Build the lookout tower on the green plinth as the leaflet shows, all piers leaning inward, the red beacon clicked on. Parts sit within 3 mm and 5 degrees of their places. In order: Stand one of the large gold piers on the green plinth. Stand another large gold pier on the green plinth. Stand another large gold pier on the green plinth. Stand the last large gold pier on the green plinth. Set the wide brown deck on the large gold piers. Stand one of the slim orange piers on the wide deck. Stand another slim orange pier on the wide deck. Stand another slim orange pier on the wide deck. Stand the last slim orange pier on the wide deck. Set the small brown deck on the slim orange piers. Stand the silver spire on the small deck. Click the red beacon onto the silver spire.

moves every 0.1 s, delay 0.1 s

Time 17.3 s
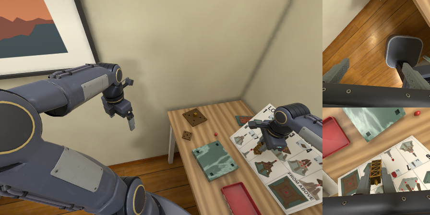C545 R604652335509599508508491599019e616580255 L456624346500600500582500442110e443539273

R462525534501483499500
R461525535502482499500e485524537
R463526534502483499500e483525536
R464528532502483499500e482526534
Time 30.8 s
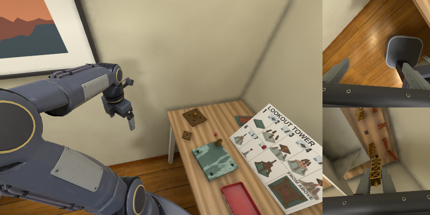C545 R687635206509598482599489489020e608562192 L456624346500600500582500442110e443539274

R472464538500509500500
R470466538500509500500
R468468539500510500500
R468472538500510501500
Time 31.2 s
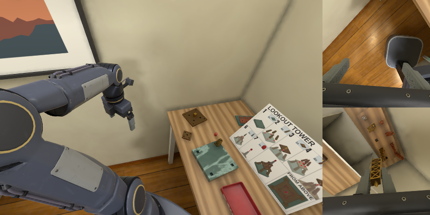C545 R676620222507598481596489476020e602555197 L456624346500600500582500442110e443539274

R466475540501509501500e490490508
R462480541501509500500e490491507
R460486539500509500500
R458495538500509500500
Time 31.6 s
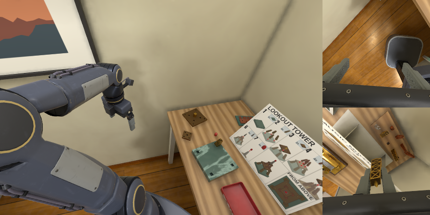C545 R662611238504598481592489463020e598551201 L456624346500600500582500442110e443539274

R456504537500510501500
R456512536500510500500
R457518534500510500500
R458522532500509500500
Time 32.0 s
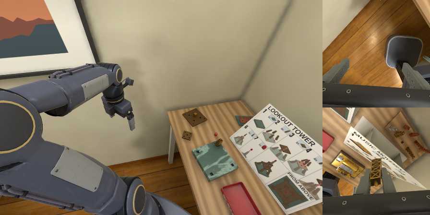C545 R644614253502598480586488451019e595548204 L456624346500600500582500442110e443539273

R458525532501509501500
R459526532500509501500e513506511
R459528532500510500500e517509514
R460527532500510500500
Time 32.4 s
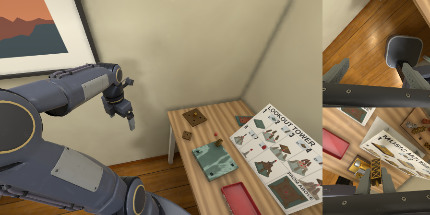C545 R627625267499598479579488440019e600551209 L456624346500600500582500442110e443539274

R460527532500510500500
R460526533500509500500
R460526533500509500500
R461525533500510500500
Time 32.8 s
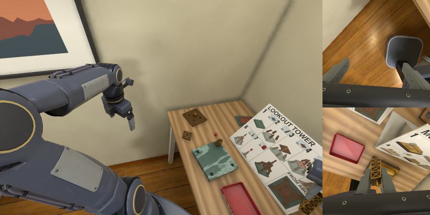C545 R611636280496598479570487430019e606555220 L456624346500600500582500442110e443539273

R460526533500510500500e514517539
R462526533500509500500e511519540
R462526533500509500500e506519543
R461527534499510500500e501519546
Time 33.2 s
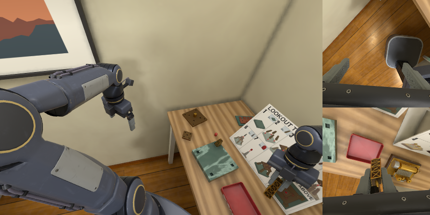C545 R595647294494597479560487421019e611562237 L456624346500600500582500442110e443539273

R461526534499510500500e498519547
R462527533500509500500e494520546
R463527533500509500500e491522545
R463529533499509500500e487524545
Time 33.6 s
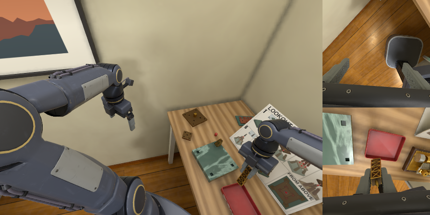C545 R579659308491597478549485414019e608571257 L456624346500600500582500442110e443539273

R465529532499509500500e485524543
R469529527500508499500e485523537
R476527521500507499500
R486522511500505500500
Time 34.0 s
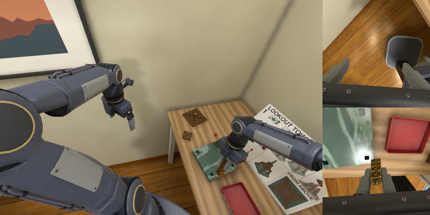C545 R566671321489597477538483409019e602581272 L456624346500600500582500442110e443539273

R495515504
R500507499
R501502499
hold
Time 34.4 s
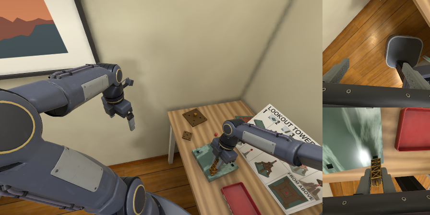C545 R563677323488597477535483408019e601583275 L456624346500600500582500442110e443539273

hold
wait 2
R501499498
R501499497
hold
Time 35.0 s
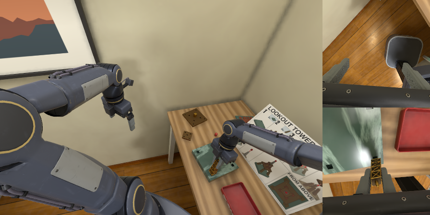C545 R564677323488597478535483408019e602583274 L456624346500600500582500442110e443539273

hold
R500499499
hold
R500500499500499500500
R500503499499499499500
R500505499498499499500
R500505500498499499500
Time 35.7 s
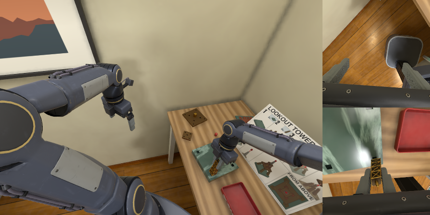C545 R564678323489597476536482408019e601584275 L456624346500600500582500442110e443539273

R500505499
R500505499
R500505498
R500505499
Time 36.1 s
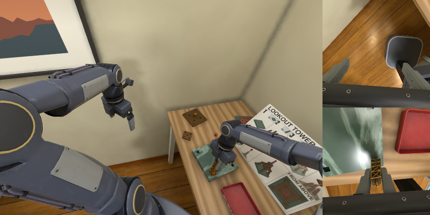C545 R564680323490596475537480409019e601586277 L456624346500600500582500442110e443539273

R500505499
R500505499
R500504499
hold
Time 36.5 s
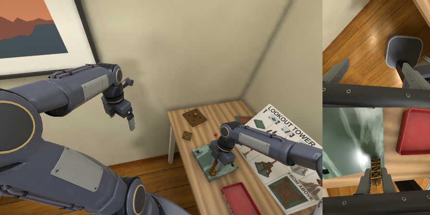C545 R564683323490596475537480409019e601587277 L456624346500600500582500442110e443539273

hold
R500499499
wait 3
R500499499500500500510
R500499499500500500508
hold
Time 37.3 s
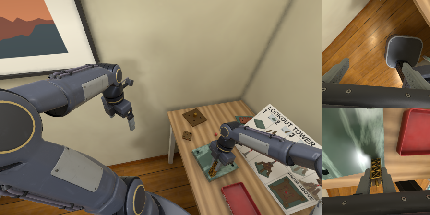C545 R564683323490596475536480409022e600587277 L456624346500600500582500442110e443539273

hold
R501496500
R502486502
R505473505500500500504
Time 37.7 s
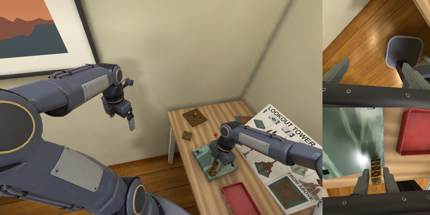C545 R564681323490596475536480409027e600586277 L456624346500600500582500442110e443539273

R513461505
R523456501
R537460493e514483475
R546470485e519487471
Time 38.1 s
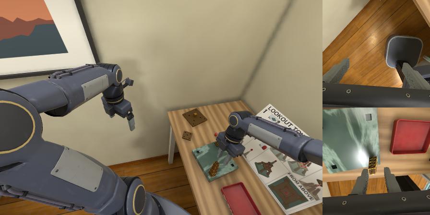C545 R573665324490596475537480409031e602578270 L456624346500600500582500442110e444539273

R552477480500501500500e520489469
R553481479e517489469
R552484478500502499500e515491471
R554485477e514492471
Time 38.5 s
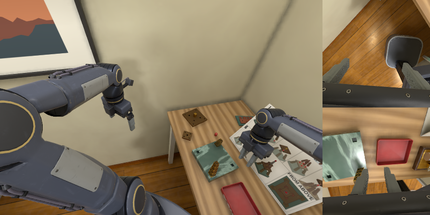C545 R594656316490596476535481408031e610573257 L456624346500600500582500442110e443539273

R553487476500502499500e513495473
R553489477500502499500
R554490477500502499500
R553490476500501499500
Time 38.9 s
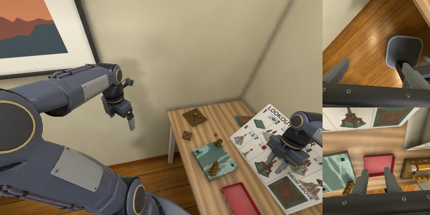C545 R616652307490597476532480407031e614572247 L456624346500600500582500442110e443539273

R553490475500502499500
R553491474500502499500e510503482
R552491473500502499500e510505483
R549491471500501499500e508505484
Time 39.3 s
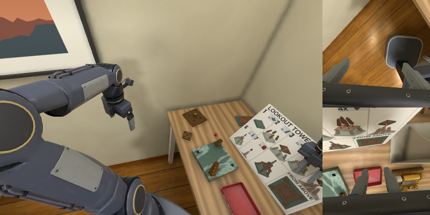C545 R638648297490597477530480407031e618572239 L456624346500600500582500442110e443539273

R547490467500502498500e506502483
R542489462e505499480
R534490456500502499500
R526494451500502499500
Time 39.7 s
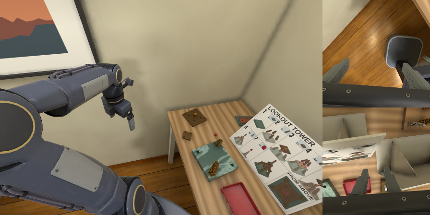C545 R656644282491597477527480406031e620572231 L456624346500600500582500442110e443539273

R524503449
R526511449500502499500
R528518453
R530520455501502499500e508510480
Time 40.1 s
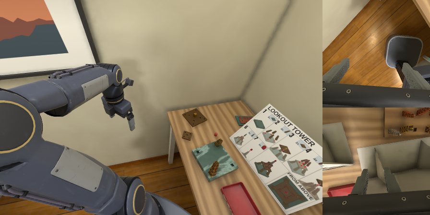C545 R667648262491597477525480405031e620571220 L456624346500600500582500442110e443539274

R531523457e510515482
R532526457500502499500e512519485
R531527461500502499500e512521489
R529528464e512522490
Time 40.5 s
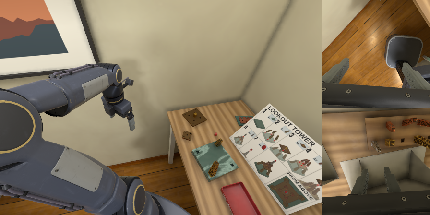C545 R680658245491597478522481404031e625578214 L456624346500600500582500442110e443539274

R524529469500501499500
R517527476500501499500
R508520487
R502513494
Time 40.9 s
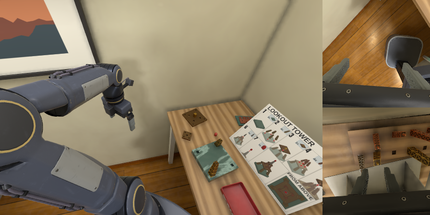C545 R688670235491597479520481404031e629586211 L456624346500600500582500442110e443539274

R499506498
R498501499
hold
hold
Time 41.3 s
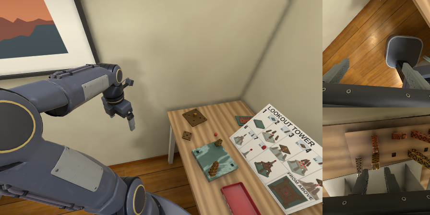C545 R688671234492597479521481404031e629586211 L456624346500600500582500442110e443539274

hold
hold
R499499501
R498499501
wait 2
R499509497
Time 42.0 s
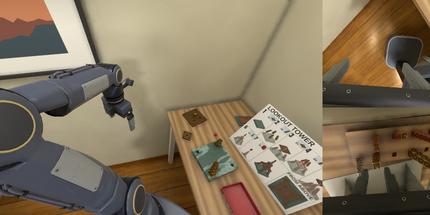C545 R688671235492597479521481404031e629586211 L456624346500600500582500442110e443539274

R498520495
R498528493500501500500
R498527494
R498521495
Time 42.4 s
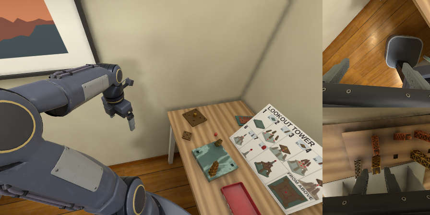C545 R687680233491597479520481404031e631591211 L456624346500600500582500442110e443539274

R498513496
R499506498
R499501499
hold
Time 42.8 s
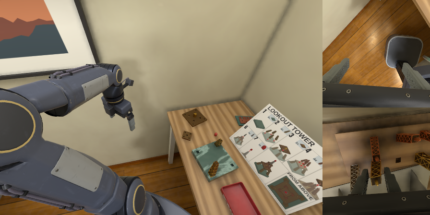C545 R687685232491597479520481404031e631592210 L456624346500600500582500442110e443539274

R499499500500500500468
R499499500
hold
hold
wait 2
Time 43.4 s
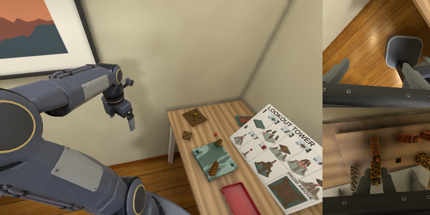C545 R687685232491597479520481404019e631592210 L456624346500600500582500442110e443539274

R499497499
R499489499
R499480500
R499471501e494487496
R498467502
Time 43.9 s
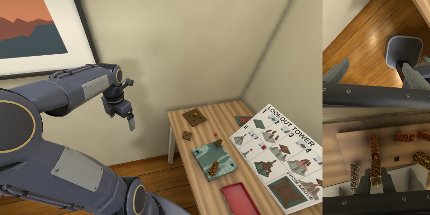C545 R687680232491597479520481404019e630589210 L456624346500600500582500442110e443539274

R496462504
R494458509
R490453517
R486452524
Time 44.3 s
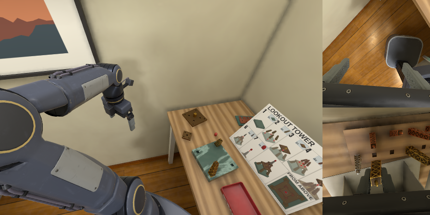C545 R686664235492597479520481404019e626580211 L456624346500600500582500442110e443539274

R482454531500498500500
R478459537501494500500e489482510
R476466541502488500500e490484510
R476470544503484501500e491487511
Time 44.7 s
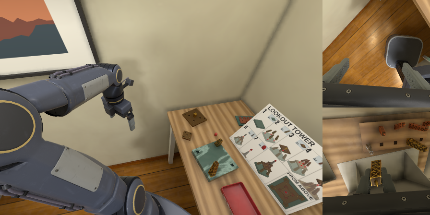C545 R678646248493598479525481405019e621572214 L456624346500600500582500442110e443539273

R474474547503481501500e492488514
R472477548503480500500e493491515
R471481546502480500500e494493516
R470482548502479500500e495495518
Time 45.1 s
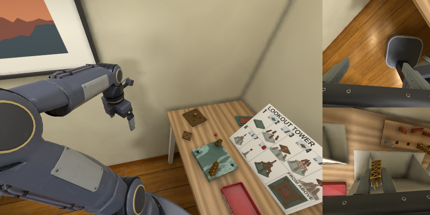C545 R668637267498598482550485414019e618567220 L456624346500600500582500442110e443539273

R467486546502480500500
R463491543502480500500
R459499538502480500500
R456507535502480500500
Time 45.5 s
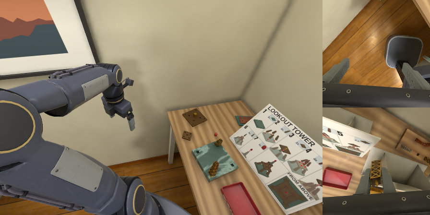C545 R654632286503599484572487432019e615565227 L456624346500600500582500442110e443539273

R454514533501480499500e498500512
R454518532501480499500
R455520531501480499500
R455521532501479500500
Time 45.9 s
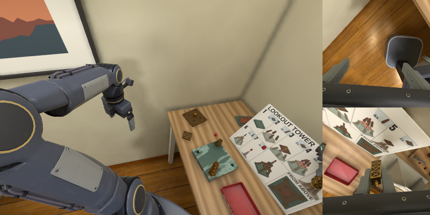C545 R635639300509599487588486455019e615566233 L456624346500600500582500442110e443539273

R457521531500480499500
R457523531500480499500e500513529
R457524531500480499500e499515532
R458525529500480499500e497516534
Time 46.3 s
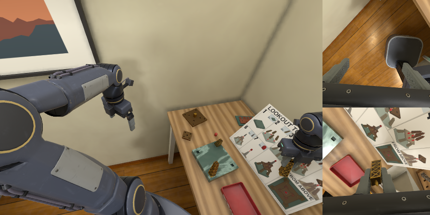C545 R618648313513599490597485483019e614570245 L456624346500600500582500442110e443539273

R459526529499480498500e493516536
R459528529499480498500e491519538
R461530527499481498500e489521538
R462534526499480498500
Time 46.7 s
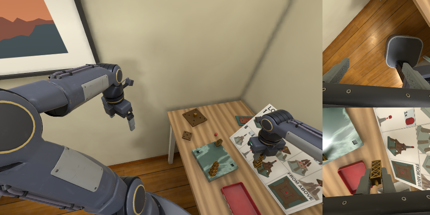C545 R601659325518598493598483511019e610577260 L456624346500600500582500442110e443539273

R470535520499482498500
R478533514499485498500
R489525507499491499500
R496517502
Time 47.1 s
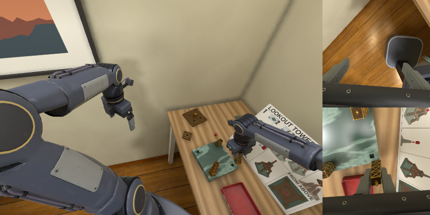C545 R589674333523597495592480534019e606585271 L456624346500600500582500442110e443539273

R500507499
hold
R500499499
hold
